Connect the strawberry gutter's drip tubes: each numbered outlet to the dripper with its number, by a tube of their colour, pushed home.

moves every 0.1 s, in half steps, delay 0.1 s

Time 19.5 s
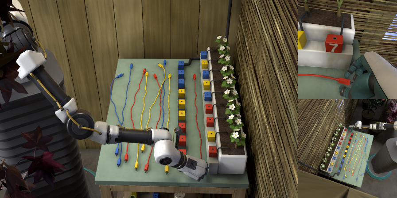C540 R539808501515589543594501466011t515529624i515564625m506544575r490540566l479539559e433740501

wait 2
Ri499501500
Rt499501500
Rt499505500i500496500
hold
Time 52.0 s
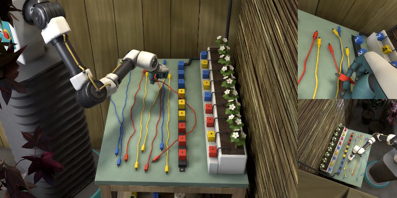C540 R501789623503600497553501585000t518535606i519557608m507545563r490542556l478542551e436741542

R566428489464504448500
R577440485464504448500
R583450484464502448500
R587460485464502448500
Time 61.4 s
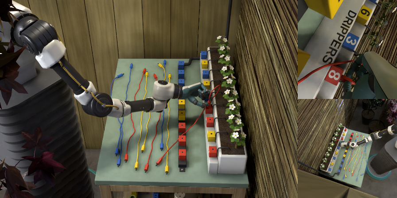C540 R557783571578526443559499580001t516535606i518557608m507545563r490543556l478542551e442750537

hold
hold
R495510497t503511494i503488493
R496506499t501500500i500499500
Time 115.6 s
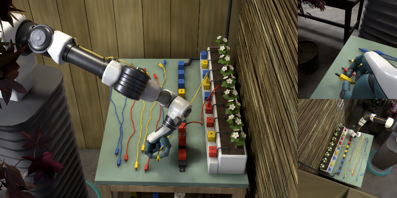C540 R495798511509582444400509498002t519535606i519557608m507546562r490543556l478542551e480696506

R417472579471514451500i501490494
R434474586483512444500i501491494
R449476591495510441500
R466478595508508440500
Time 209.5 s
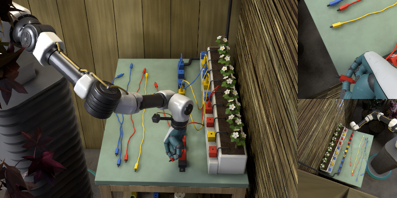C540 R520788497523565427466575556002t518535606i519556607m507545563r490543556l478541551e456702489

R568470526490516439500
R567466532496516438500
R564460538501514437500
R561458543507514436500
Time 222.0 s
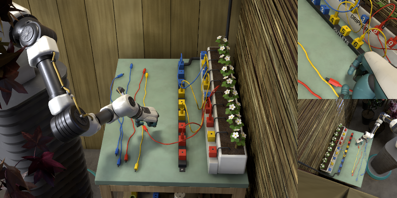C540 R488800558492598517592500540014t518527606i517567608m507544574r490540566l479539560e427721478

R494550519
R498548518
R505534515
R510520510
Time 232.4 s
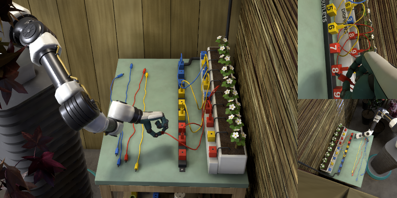C540 R508788529557573463568483571001t518535607i519557608m506545562r490543556l478542551e441701475

R546492446457468469500
R552496456459468469500
R552500464462470474500
R542502476471476480500
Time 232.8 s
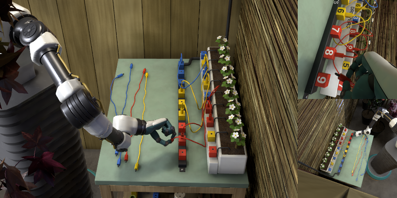C540 R519786518579547460548492587001t518535607i519557608m506545562r490543556l478542551e440702476

R529502488480482488500t503522484r500501500
R515500497
hold
R499496504500500500500
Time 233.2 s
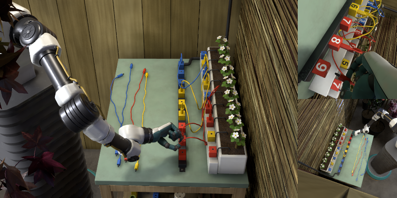C540 R524787515586536464538500592001t518535607i519557607m506545562r490543556l478542551e440704476

hold
hold
hold
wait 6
R507498504
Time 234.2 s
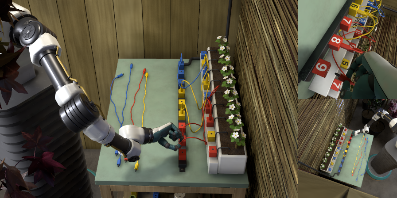C540 R524787515586536464539500592001t518535607i519557608m506545562r490543556l478542551e440705476

R516502503498500500500
R518510504498500498500
R514516503
R508518502
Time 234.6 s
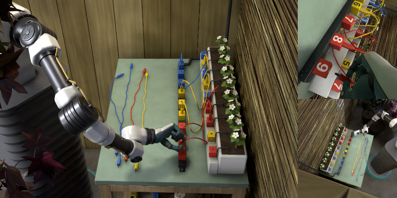C540 R527789515587535464539500592001t518535607i519557608m506545562r490543556l478542551e437710477

R502514502
R499512504
R499506504
hold
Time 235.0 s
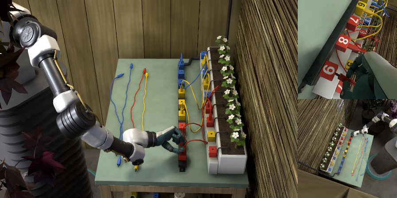C540 R528792515587534464538500592001t518535607i519557608m506545562r490543556l478542551e435715478

R498500502
R495500503
R491502504
R489502506
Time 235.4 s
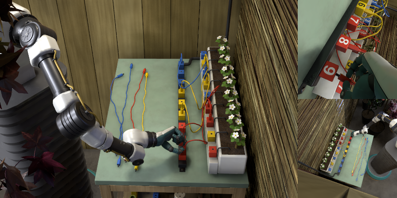C540 R527792515587535464538500592001t518535607i519557608m506545562r490543556l478542551e435715478

R488500508
Rt504523483i504480487
hold
R495500505
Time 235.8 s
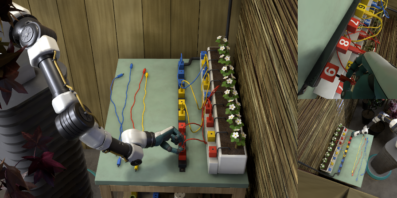C540 R526792516587534464538500592001t516535607i519557609m506545562r490543556l478542551e435715478

Ri505480484
hold
hold
R497502505
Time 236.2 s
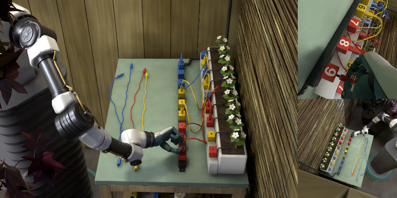C540 R526792516587534464538500592000t516536606i518557610m506545562r490543556l478542551e434715478

R497506504500500498500
R495510503503500496500
R496516501503500495500t505521486i505478483
R496518501504500493500
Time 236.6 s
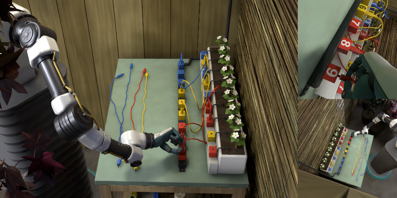C540 R526794516588532464538498592000t515536605i518558610m506545562r490543556l478542551e433718479

R494522501503500495500
R494522499503500496500t506520487i506478481
R496518499500500498500
R496516499500500500500
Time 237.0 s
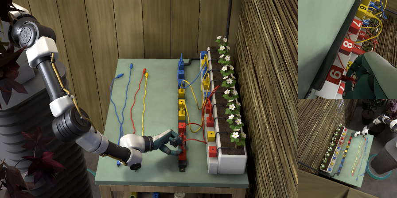C540 R526795516589529465538494592000t513536605i518558610m506545562r490543556l478542551e431722480

hold
hold
R498508502t505515492i504482487
R498504502t502505497i501493496
R497498504t500499500i500501500
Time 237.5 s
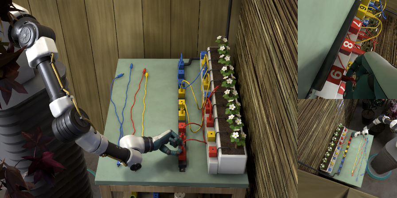C540 R526795516589529465538494592000t513536605i518558610m506545562r490543556l478542551e431722480

R493492507t500496501i500503500
R479482512t500494501i499505500
R462472517498502498500t502490501i499510499m500499505r500498503l501498502
R450466523493510494500t503495500i499507498m500498507r500499503l501498505
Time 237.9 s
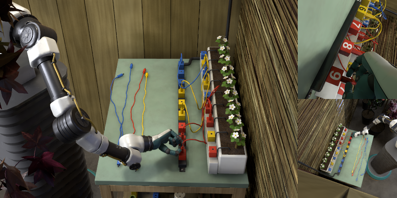C540 R524794517589530465538495592008t513531605i517562610m506545562r490543556l478541551e430719478

R449466522486520491500t504498500i500503498m500499508r500498506l500499504
R458472518476532489500m500500506r500499504l500499503
R467478512469542492500i500499500m500500504l500500502
R471482510464548499500t501500501i500499500m500500503r500500502
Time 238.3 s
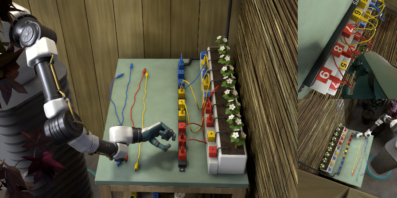C540 R514788519583520448552502585013t517527606i517567608m506543572r490541562l478539556e420727479

R470486508460550508500r500500502l501500502
R470490506460546518500r500500502
R471494502459544528500r500500502l500500502
R471496500463538539500l500500502
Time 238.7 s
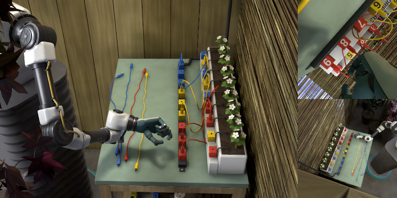C540 R507786519561508421575526560013t517527607i517567608m506543574r490541564l479539558e411743492

R471500500466534546500r500500501
R471500500471528551500
R474502499474524556500
R474502497479516561500
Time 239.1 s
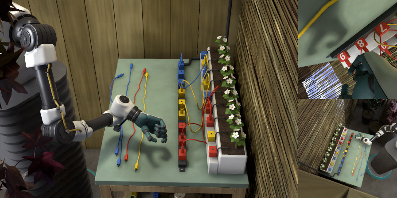C540 R501786518539505408572561534013t517527607i517567608m506543574r490541566l478539560e412750503

R476504497483512564500
R476504497489506565500
R478502498493504564500
R478502496497498565500
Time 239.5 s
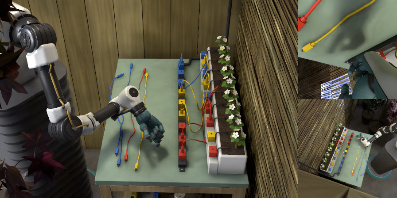C540 R496788517530510405540589522013t517527607i517567608m506543574r490541566l478539560e419750506

R478504496503494566500
R480506496507490565500
R480506496510488563500
R480506498514486562500
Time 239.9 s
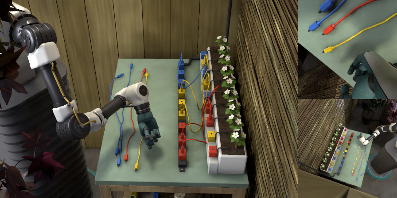C540 R491790516527525407496597524013t517527607i517567608m506543574r490541566l478539560e427745502

R480506498518484561500
R480506496521480559500
R480506496525478558500
R480506496528478555500
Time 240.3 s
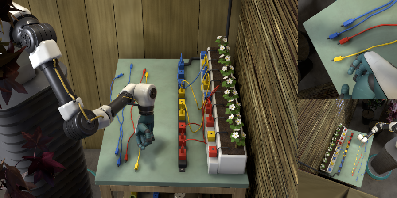C540 R488792515524546415454583532013t517527607i517567608m506543574r490541566l478539560e436735495

R483506494530476553500
R483506494532474552500
R485506495537474550500
R484506497539474547500
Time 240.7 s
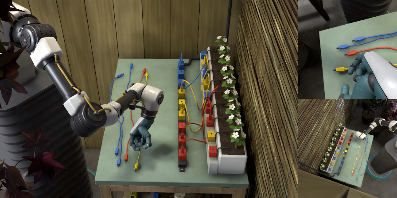C540 R484795515517570430423553534013t517527607i517567608m506543574r490541566l478539560e445722489

R485508495540474545500
R485508495540474543500
R486508497543474539500
R490506498536478532500
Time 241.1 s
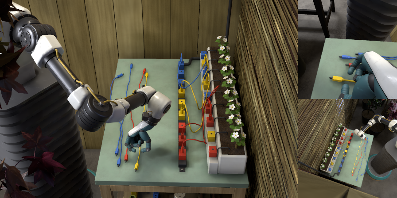C540 R480797514503589454406518528013t517527607i517567608m506543574r490541566l478539560e449715488

R494502499526484522500
R496500501514490513500
R498498502505496505500
hold
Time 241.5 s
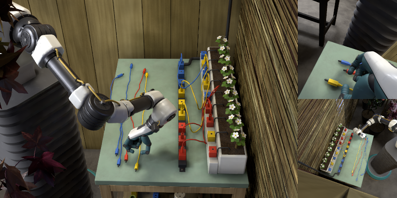C540 R479799514494595470402500519013t517527607i517567608m506543574r490541566l478539560e449716489

hold
R497508495500498500500
R495522487500496500500
R492540478500494500500
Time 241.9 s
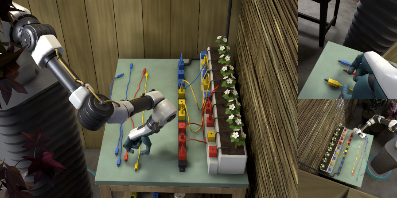C540 R479800514494595470402500519013t517527607i517567608m506543574r490541566l478539560e448718490

R493548472498494500500
R492546480498494500500
R496538489
R496524497
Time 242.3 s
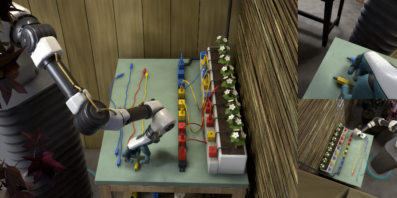C540 R478810509495595469401500515013t517527607i517567608m506543574r490541566l478539560e443728493

R500514500
R500504502
hold
hold
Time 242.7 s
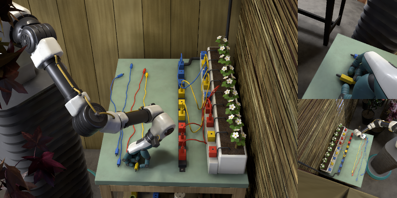C540 R478813509496595469401500514013t518527606i517567608m506543574r490541566l478539560e442730495

Rt500505500i501495500
hold
Ri501495500
Ri500495500
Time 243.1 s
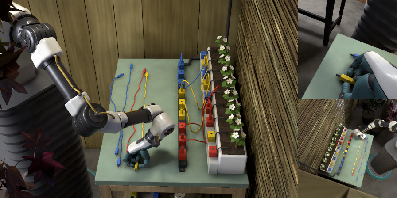C540 R478813509496595469401500514006t518531606i518562608m506543574r490541566l478539560e442730495

Ri500495500
Rt499502500i500495500
Rt500502498i501497498l501500499
Rt501511494i502489493m500500498r500500498l501500498
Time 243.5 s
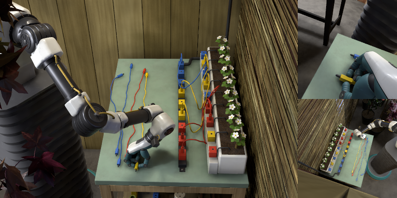C540 R478813509496595469401500514004t518532606i518558608m506543574r490541566l479539560e442730495

Rt502519489i504483488m500500497r500500497l501500497
Rt502516491i503486491m500500497r500500497
Rt501513494i502488494m500500497r500500497l501500497
R500492502t501509496i502491496m500500497r500500497
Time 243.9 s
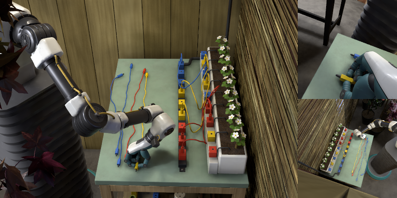C540 R478813509496595469401500514001t518534605i520557607m506543570r490541562l479539556e442730495

R500488502m500500497r500500497l500500498
R499478504t502510495m500500497r500500497l500500498
R498468508m500500497l500500498
R499452514m500500497r500501497l500501498
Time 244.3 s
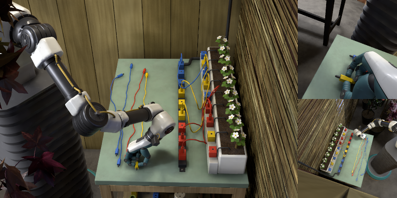C540 R478809509496595469401500514001t518534606i520557607m506543566r490540559l479539553e444727493

R500444520m500500497
R502448521t502511494i501490495m500501498l500501499
R503462517t502510494i500491495r499501499l500501499
R500480508m500501499
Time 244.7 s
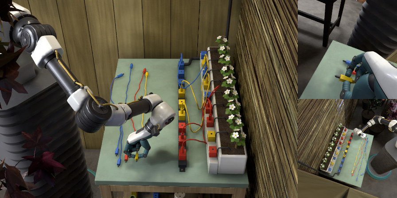C540 R478800513496595469401500514002t518534606i521557607m506544563r490541557l478541552e448718489

Rt502510495r500502499l500501499
hold
hold
hold
